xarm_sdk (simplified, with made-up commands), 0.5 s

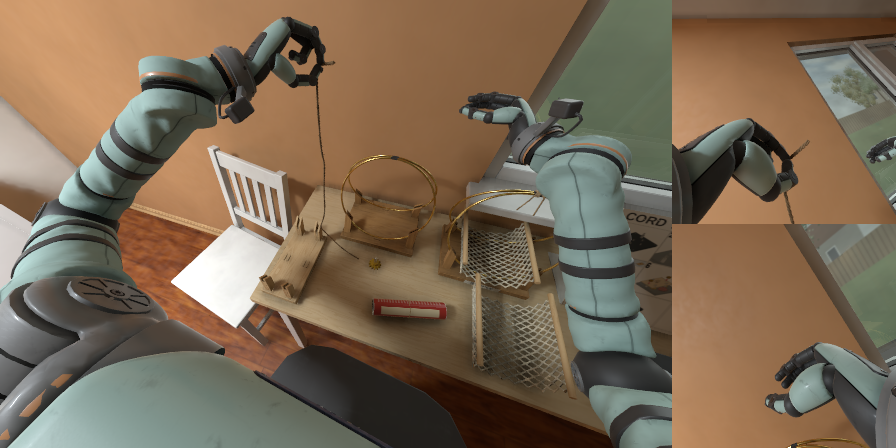R 579 -11 1262, 25 96 -10, 97 -24 9, 19, tips 13 24 105, 17 55 105, 3 55 106. L 450 218 1337, 65 -58 -48, -58 2 -81, 0, tips 15 -33 91, 16 -43 92, 5 -38 53. Base. Head 24 49. Camera 85 33 1464, 57 27 -78, 40 -91 -2
right.set_servo_cartesian([579.1, -11.1, 1262.4, 138.5, -82.4, 117.2])
right.set_gripper_position(201)
right.move_thumb(12.6, 23.5, 104.9)
right.move_index(17.5, 55.2, 105.0)
right.move_middle(3.1, 55.2, 105.5)
left.set_servo_cartesian([450.1, 218.0, 1337.4, -120.7, -19.2, -120.8])
left.set_gripper_position(0)
left.move_thumb(14.6, -32.8, 91.0)
left.move_index(15.9, -43.1, 92.1)
left.move_middle(5.5, -37.7, 53.1)
base.move(0.0, 0.0, 0.0)
head.move(23.9, 48.8)

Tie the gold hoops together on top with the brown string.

right.set_servo_cartesian([579.3, -11.5, 1262.4, 138.4, -82.4, 117.2])
right.set_gripper_position(200)
right.move_thumb(12.5, 23.6, 104.9)
right.move_index(17.4, 54.7, 105.5)
right.move_middle(3.1, 54.5, 105.1)
left.set_servo_cartesian([462.0, 232.3, 1452.4, -110.1, -20.5, -112.7])
left.set_gripper_position(2)
left.move_thumb(15.6, -40.3, 86.7)
left.move_index(17.5, -35.8, 87.7)
left.move_middle(5.4, -37.7, 53.0)
